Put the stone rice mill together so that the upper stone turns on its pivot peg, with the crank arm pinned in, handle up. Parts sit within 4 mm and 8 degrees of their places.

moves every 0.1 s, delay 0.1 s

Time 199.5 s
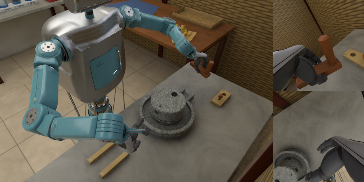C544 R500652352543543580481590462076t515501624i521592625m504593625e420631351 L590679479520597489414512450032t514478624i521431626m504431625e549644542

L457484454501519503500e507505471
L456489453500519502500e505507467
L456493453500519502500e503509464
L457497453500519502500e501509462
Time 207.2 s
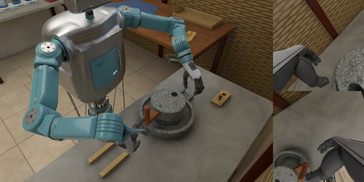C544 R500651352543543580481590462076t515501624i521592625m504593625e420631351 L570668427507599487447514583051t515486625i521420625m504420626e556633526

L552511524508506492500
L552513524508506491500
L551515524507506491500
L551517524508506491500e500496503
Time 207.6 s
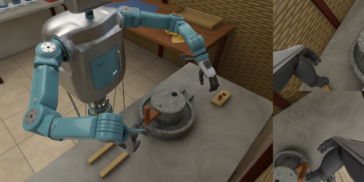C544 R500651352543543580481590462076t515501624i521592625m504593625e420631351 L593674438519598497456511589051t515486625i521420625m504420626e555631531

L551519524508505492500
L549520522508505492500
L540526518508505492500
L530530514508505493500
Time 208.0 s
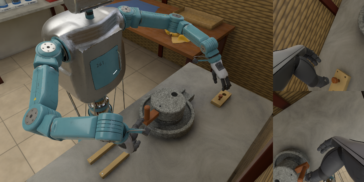C544 R500651352543543580481590462076t515501624i521592625m504593625e420631351 L614683447530595507464504593051t515486625i521420625m504420626e555632528

L517529508506504494500
L507525503504503496500
L501515500
L500505500501500499500
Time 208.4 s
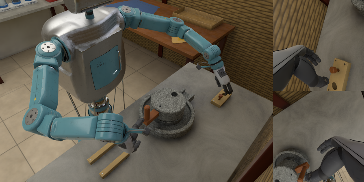C544 R500651352543543580481590462076t515501624i521592625m504593625e420631351 L619693450535593512468500595051t515486625i521420625m504420626e555635525

hold
hold
L499514499t500496500i500503500m500503500
L498527498500501500500t500494500i500505500m500506500
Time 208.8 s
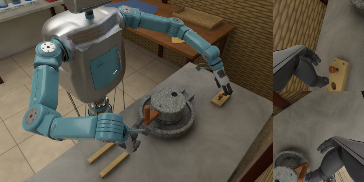C544 R500651352543543580481590462076t515501624i521592625m504593625e420631351 L619695450536593512468500595050t515486625i521421625m504421626e555636524

L499528499t500494500
L500521500t500495500i500505500m500506500
L500512500t500495500i500505500m500505500
L500504500t500499500i500501500m500501500
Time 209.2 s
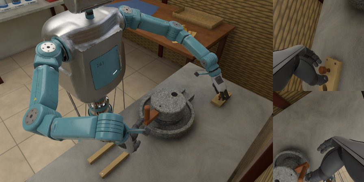C544 R500651352543543580481590462076t515501624i521592625m504593625e420631351 L619705449536593512469500595037t515479625i521427625m504428626e554641522

Lt501494499i500504499m500502499
Lt500498500i500501500
Li500502500m500503500
Lt500496500i500503500m500504500
Lt500495500i500504500m500504500
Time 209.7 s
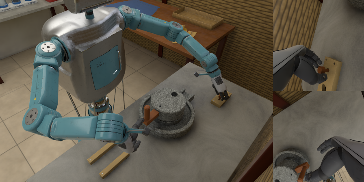C544 R500651352543543580481590462076t515501624i521592625m504593625e420631351 L619704449536593512469500595030t515475625i521430625m504431625e554641522

Lt500495500i500504500m500505500
Lt500496500i500504500m500504500
Lt500496500i500504500m500504500
Lt500496500i500504500m500505500
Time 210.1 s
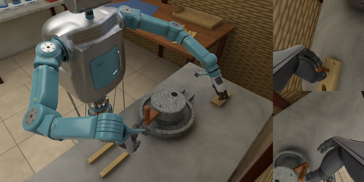C544 R500651352543543580481590462076t515501624i521592625m504593625e420631351 L619704449536593512469500595019t515470625i521435625m504436625e554641522

Lt499500500i500504500m500502500
Li500504500m500499500
Li500502500
Lt501493498m500502499
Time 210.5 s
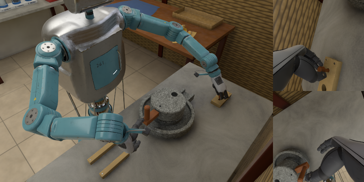C544 R500651352543543580481590462076t515501624i521592625m504593625e420631351 L619704449536593512469500595019t515471625i521438625m504437625e554641522

Lt502489497i500503499m500504499
Lt501492498i500501499
Li500503499
Lt500493499i500504499
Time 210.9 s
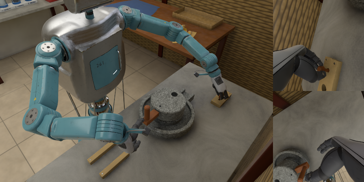C544 R500651352543543580481590462076t515501624i521592625m504593625e420631351 L619704449536593512469500595016t516468624i521438625m504437625e554641522

Lm500504499
Lt500492498
L500498500
L500485500
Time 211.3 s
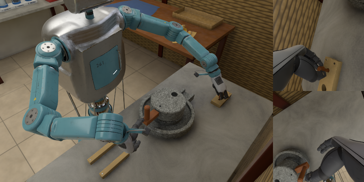C544 R500651352543543580481590462076t515501624i521592625m504593625e420631351 L619704449536593512469500595015t515468624i521438625m504437626e554641522

L498470499e504484509
L489461496500502500500
L479459492500504501500
L468458487500507501500i499504498
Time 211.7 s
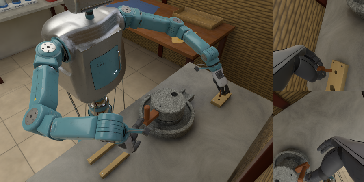C544 R500651352543543580481590462076t515501624i521592625m504593625e420631351 L614689447536593511472500596015t515468624i521438625m504437626e555634527

L460457483500509501500t501491498i499505498m501505498
L454458482500509501500t501490497i499506498
L451462480500510501500
L448469479500510501500e502488498
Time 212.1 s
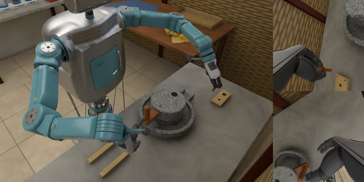C544 R500651352543543580481590462076t515501624i521592625m504593625e420631351 L595672440537593505485500599015t516468624i521438625m504438626e556628530

L444477477500510501500e503490492
L442486476500510501500
L441494475501510501500
L440497475500510501500
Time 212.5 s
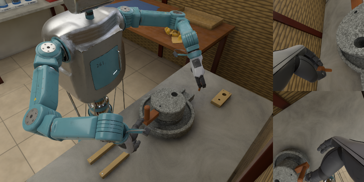C544 R500651352543543580481590462076t515501624i521592625m504593625e420631351 L571665430537593500499500600015t516468624i521438625m504438626e557626525

L439499475500510500500
L440501476500509500500
L441501476500509500500e498502466
L444502477500509500500e496501463
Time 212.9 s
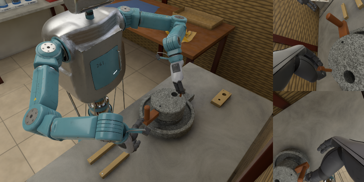C544 R500651352543543580481590462076t515501624i521592625m504593625e420631351 L545665419537593495513500599015t516468624i521438625m504438626e557628512

L449503479500508500500e495502465
L459506483500506500500t500493498i500503499m500504498
L472508488500505500500
L485506495500504500500
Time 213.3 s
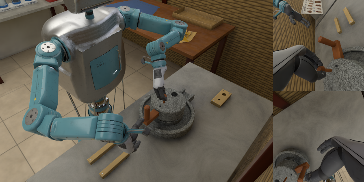C544 R500651352543543580481590462076t515501624i521592625m504593625e420631351 L527667412537593492523499597015t516468624i521438625m504438625e554630500

L495502499
hold
hold
R500500500
L500502500500500501500
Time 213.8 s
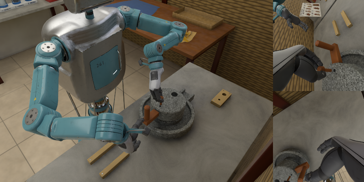C544 R500651352543543580481590462076t515501624i521592625m504593625e420631351 L526668411537593491524500597015t516468624i521438625m504438625e554630499

L500505501500500502500
L501506502500500502500
L501505501500500502500
L500505501
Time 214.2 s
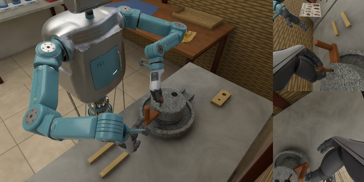C544 R500651352543543580481590462076t515501624i521592625m504593625e420631351 L526670412534594491524500597015t516468624i521438625m504438625e554631501

L500505500
L500506500
L500506500
L500506500
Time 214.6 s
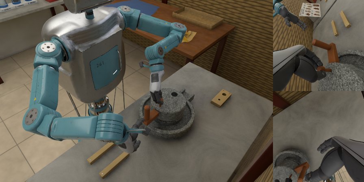C544 R500651352543543580481590462076t515501624i521592625m504593625e420631351 L526672412534594491524500597015t516468624i521438625m504438625e554633501

L500505500
L500505500
L500506500
L500506500
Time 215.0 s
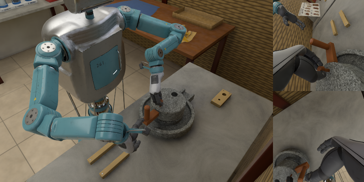C544 R500651352543543580481590462076t515501624i521592625m504593625e420631351 L526675412534594491524500597015t516468624i521438625m504438625e554634501

L500506500
L500505500
L500505500
L500505500
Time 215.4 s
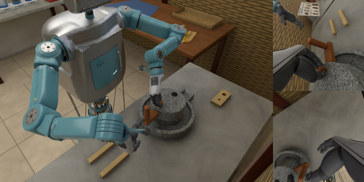C544 R500651352543543580481590462076t515501624i521592625m504593625e420631351 L526677412534594491524500597015t516468624i521438625m504438625e553636502

L500506500
L500506500
L500505500
L500503500
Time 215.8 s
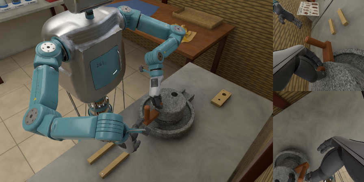C544 R500651352543543580481590462076t515501624i521592625m504593625e420631351 L526679412534594491524500597015t516468624i521438625m504438625e553637502

hold
Lt500492498i500504499
Lt500491498i500505499m500505499
Lt500493498i500504499m500504499
Lt500497500i500501500m500501500
L500502500500499500500t500501500i500499500m500499500
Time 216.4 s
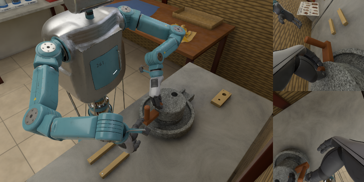C544 R500651352543543580481590462076t515501624i521592625m504593625e420631351 L526679412534594491524501597015t516469624i521439625m504438625e553637502

Lt500501500i500498500m500498500
L500499500t500502500i500497500m500498500
L501486501t500502499i500496500m500497499
L501470503500501500500t500506499i500493500m500494499
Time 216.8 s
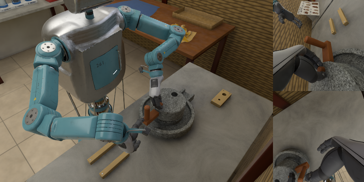C544 R500651352543543580481590462076t515501624i521592625m504593625e420631351 L526679412534594491524501597020t515471625i521437625m504436626e553636502

L505460514t500511500i500488501m500489500
L509457527t500515500i500484500m500485500e510472524
L512460538t500515500i500485500m500485500
L514465543m500490500
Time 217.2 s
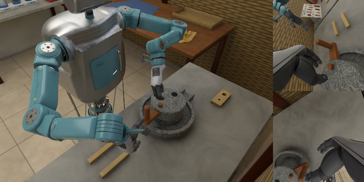C544 R500651352543543580481590462076t515501624i521592625m504593625e420631351 L528662420534594490524501597045t515483624i521423625m504423625e557626511

L514471541
L512475536
L509481528
L506486520
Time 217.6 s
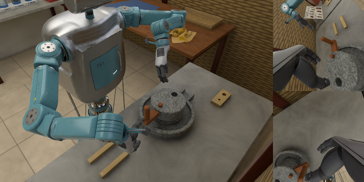C544 R500651352543543580481590462076t515501624i521592625m504593625e420631351 L534650437534594490524501597059t515490624i521416625m504416625e557620528

L504492511
hold
hold
hold
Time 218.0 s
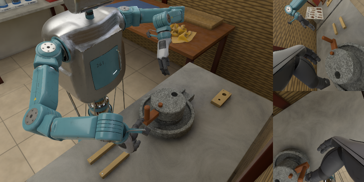C544 R500651352543543580481590462076t515501624i521592625m504593625e420631351 L535647441534594491524501597060t515490624i521416625m504416625e557619531

hold
hold
hold
hold
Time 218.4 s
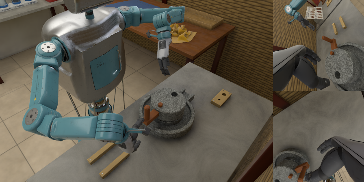C544 R500651352543543580481590462076t515501624i521592625m504593625e420631351 L535647441534594491524501597060t515490624i521416625m504416625e557619531

hold
hold
hold
hold
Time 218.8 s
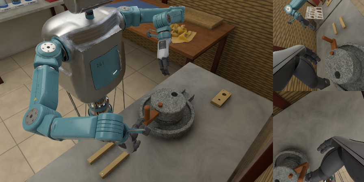C544 R500651352543543580481590462076t515501624i521592625m504593625e420631351 L535647440534594491524501597060t515490624i521416625m504416625e557619531

done
